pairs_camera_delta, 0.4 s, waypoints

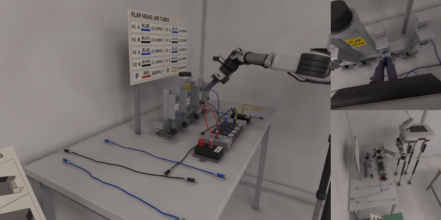R 228 -116 1225, -56 63 54, 52 -24 82, 11. Base. Camera 1300, 1 -96 -28

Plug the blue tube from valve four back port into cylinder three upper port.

position x=-10 y=-1 z=+6 rotation rx=+0.1 ry=-0.1 rz=+0.1 grip=-11
